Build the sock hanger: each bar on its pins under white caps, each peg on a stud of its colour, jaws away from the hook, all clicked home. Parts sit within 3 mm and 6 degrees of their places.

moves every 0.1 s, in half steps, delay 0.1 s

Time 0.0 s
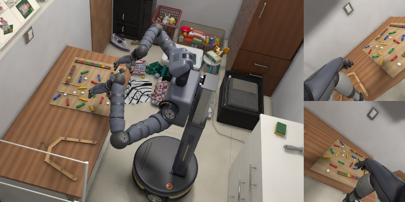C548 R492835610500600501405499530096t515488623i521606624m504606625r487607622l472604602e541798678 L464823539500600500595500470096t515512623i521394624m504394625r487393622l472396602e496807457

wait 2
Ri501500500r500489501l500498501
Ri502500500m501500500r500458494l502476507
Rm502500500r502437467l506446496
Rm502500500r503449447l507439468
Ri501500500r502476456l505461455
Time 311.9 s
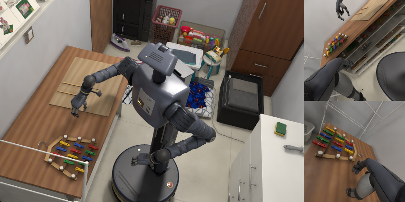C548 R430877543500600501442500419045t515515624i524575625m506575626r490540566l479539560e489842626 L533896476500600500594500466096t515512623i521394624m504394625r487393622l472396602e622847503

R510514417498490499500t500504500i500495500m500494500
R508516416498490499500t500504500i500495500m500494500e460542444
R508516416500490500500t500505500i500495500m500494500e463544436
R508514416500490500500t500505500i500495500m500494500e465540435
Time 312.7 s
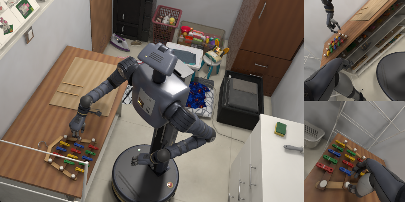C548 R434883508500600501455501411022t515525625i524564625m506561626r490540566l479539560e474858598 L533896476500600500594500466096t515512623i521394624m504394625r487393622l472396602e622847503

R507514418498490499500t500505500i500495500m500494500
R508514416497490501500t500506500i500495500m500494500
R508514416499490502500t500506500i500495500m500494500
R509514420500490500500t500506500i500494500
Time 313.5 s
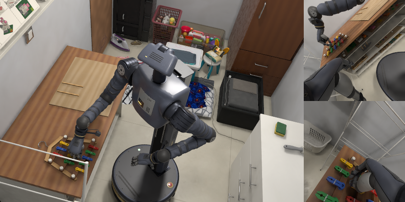C548 R438889475500600500468500405000t516538625i524552626m506550625r490540566l479539560e468863570 L533896476500600500594500466096t515512623i521394624m504394625r487393622l472396602e622847503

R503502491t500505498i499497498m500498499l500500499
Rt500508497i498495498m500496498r500501498l500500498
Rt501508497r500500497l501500497
Rt500503499i499498499m500498499
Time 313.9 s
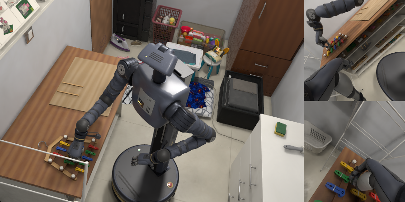C548 R438889473500600500469500405000t515542624i523550625m507550625r490540565l479539559e468863569 L533896476500600500594500466096t515512623i521394624m504394625r487393622l472396602e622847503

Ri500498499r500500497l501500497
R500504500
R500510500l500501498
R500514500r499501499
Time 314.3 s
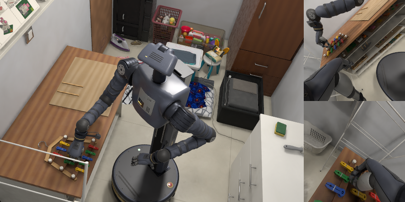C548 R438890473500600500469500405000t515541624i524550625m507550625r491540561l479539555e468863569 L533896476500600500594500466096t515512623i521394624m504394625r487393622l472396602e622847503

R500518500
R501522503
R502524505502498501500
R502538511504498499500
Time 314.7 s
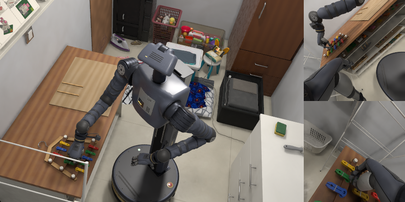C548 R438892473500600499469499405000t515541624i524549625m507550625r490541561l479540555e469863570 L533896476500600500594500466096t515512623i521394624m504394625r487393622l472396602e622847503

R503550516508500496500
R504552518t501509497i499498499m499496498
Rt502514495i499496498m499494497r500501498l500501499
Rr500501497l500501498
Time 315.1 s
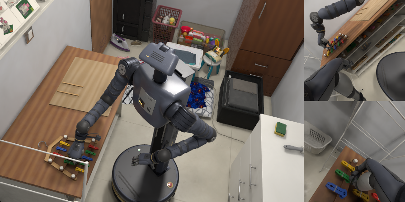C548 R438893472500600498469498405000t514541624i523548624m506549624r490541561l479540555e469863570 L533896476500600500594500466096t515512623i521394624m504394625r487393622l472396602e622847503

R502552518t502514495
R504552518i498494499m499493497r500501497l500501498
R505548517
R502526511507500498500i498495499m499495498
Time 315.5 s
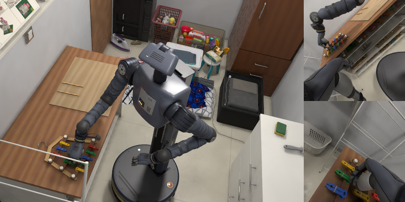C548 R438893472500600498469498405000t514541624i523547624m506548624r490542557l478542552e469863570 L533896476500600500594500466096t515512623i521394624m504394625r487393622l472396602e622847503

R501504504504500499500i499497498r500501499l500500499
R499494502t502513495
R500486500
R500470500t502512496i499497499m500496498
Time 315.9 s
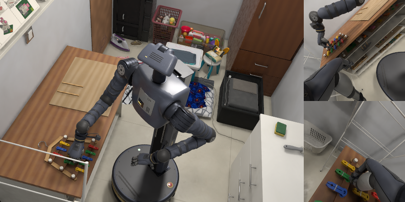C548 R438892473500600500469500405000t514541624i523547624m505548625r490543556l478542551e468863570 L532896476500600500594500465096t515512623i521394624m504394625r487393622l472396602e622847503

R500464500t502512496
R500476500l501500501
Ri499497498
Rt502508497i499498499m500498498l500500499
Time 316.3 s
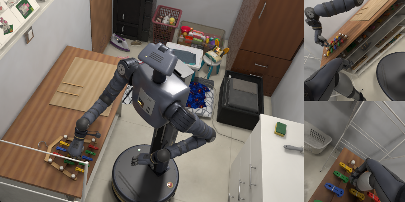C548 R438886473500600500469500405000t514542624i523548625m505548625r490543556l478542551e467862569 L533896476500600500594500466096t515512623i521394624m504394625r487393622l472396602e622847503

Rt501502499i500501500m501500500l501500500
Ri501502500m500501500r500499502l501499502
Rr500499503l501499503
R498498499r500499502l500500501
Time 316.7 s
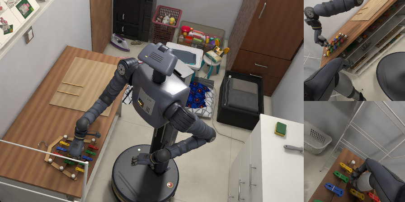C548 R438886473500600500469500405000t514540624i523547625m506550625r490542558l479541553e467862569 L533896476500600500594500466096t515512623i521394624m504394625r487393622l472396602e622847503

R500488500t501494501i503515504m501509502r500500502l500500502
R501476504t500477501i503529503m501527502r500500502l500500503
R496466528500502500500t501465500i502539501m501537500r500497504l501498505e500500517
R493464557500506500500t500470499m500529499r500497504
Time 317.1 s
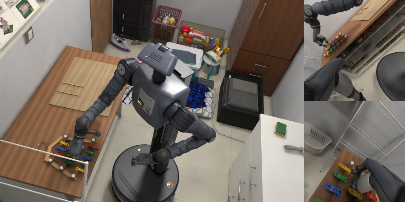C548 R438882476500600500468500405037t514521626i526572628m507574627r490541561l479540556e466862570 L533896476500600500594500466096t515512623i521394624m504394625r487393622l472396602e622847503

R493474582500510500500i498517497m500516498r500498504l500499503
R492484597500512500500t500494499l500500502
R492490603500514500500
R491492605500514500500r500501501
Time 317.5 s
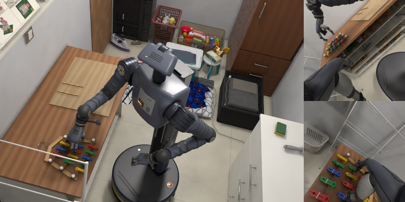C548 R436877496500600499460499408070t515504624i524589625m507589625r490539565l479539559e469860587 L533896476500600500594500466096t515512623i521394624m504394625r487393622l472396602e622847503

R489494604500514500500r500501501
R490492602502512501500
R490492602503512499500e539468583
R490494602501514498500
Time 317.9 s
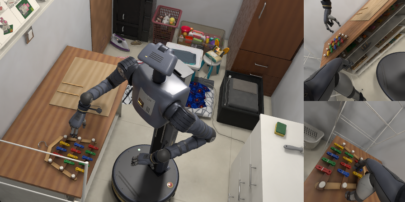C548 R433875519500600500451500413070t515504624i524589625m507590625r490540566l479539560e476854608 L533896476500600500594500466096t515512623i521394624m504394625r487393622l472396602e622847503

R490494602500514500500
R490492602502512501500
R490492602502512501500
R490492602500514500500e568462547
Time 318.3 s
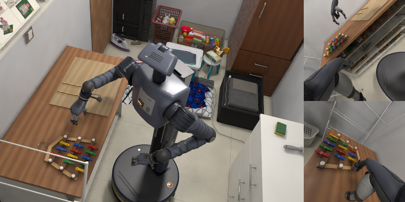C548 R430874544500600499441499419070t515504624i524589625m507590625r490540566l479539560e489844625 L533896476500600500594500466096t515512623i521394624m504394625r487393622l472396602e622847503

R490494602500514500500e570466537
R488494602502514501500e566466529
R490492596502512501500e556470522
R492494584502510501500e546476514
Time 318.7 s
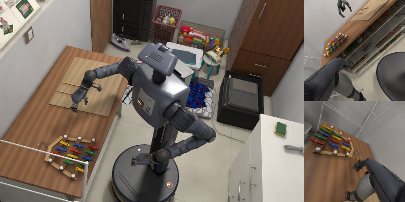C548 R428872564500600499435499424070t515504624i524589625m507590625r490540566l479539560e504837632 L533896476500600500594500466096t515512623i521394624m504394625r487393622l472396602e622847503

R492496559500508500500e531484509
R496498535
R499500516503502499500
hold
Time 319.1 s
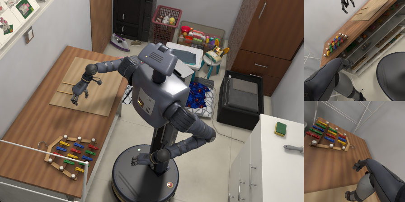C548 R427872573500600500432500427070t515504624i524589625m507590625r490540566l479539560e508834633 L533896476500600500594500466096t515512623i521394624m504394625r487393622l472396602e622847503

hold
hold
hold
hold
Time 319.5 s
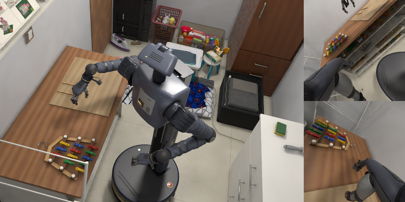C548 R427872573500600500432500427070t515504624i524589625m507590625r490540566l479539560e508834633 L533896476500600500594500466096t515512623i521394624m504394625r487393622l472396602e622847503

hold
hold
hold
hold
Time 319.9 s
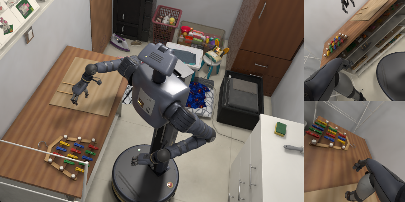C548 R427872573500600500432500427070t515504624i524589625m507590625r490540566l479539560e508834633 L533896476500600500594500466096t515512623i521394624m504394625r487393622l472396602e622847503

done
